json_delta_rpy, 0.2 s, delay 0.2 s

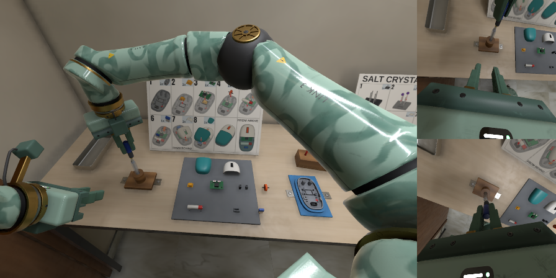R 571 -18 963, -1 0 -100, 10 -100 0, 13. L 472 83 955, 45 -41 -79, -67 -74 0, 26. Base. Head -30 43. Camera 164 -41 1314, 63 -36 -68, -50 -87 0

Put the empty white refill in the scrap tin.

{"right": {"position": {"x": -0.1, "y": 0.2, "z": 3.2}, "grip": 0.00}}
